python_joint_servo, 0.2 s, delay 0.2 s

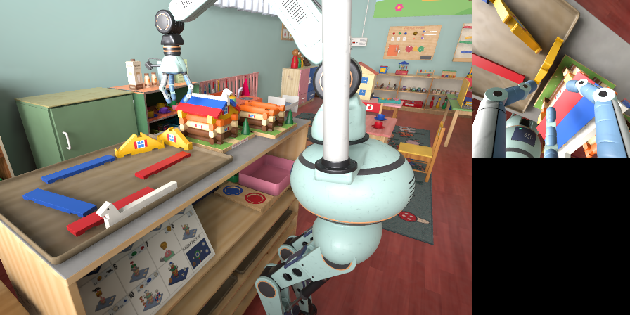R joints -9 25 87 -1 60 99, 521 82 1007, -1 0 -100, 0 -100 0, 53, tips 0 -34 147, 30 18 147, -30 17 146. Torso joints 265. Base. Camera -218 783 1197, 51 -76 -40, -83 -56 1
arm.servo_j([-0.155, 0.443, 1.513, -0.023, 1.045, 1.734])
arm.gripper.move(0.053)
arm.move_thumb(0.000, -0.034, 0.147)
arm.move_index(0.030, 0.018, 0.147)
arm.move_middle(-0.030, 0.017, 0.146)
torso.move(0.265)
base.move(0.000, 0.000, 0.000)

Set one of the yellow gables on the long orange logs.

arm.servo_j([-0.177, 0.561, 1.554, -0.024, 0.881, 1.759])
arm.move_index(0.030, 0.018, 0.146)
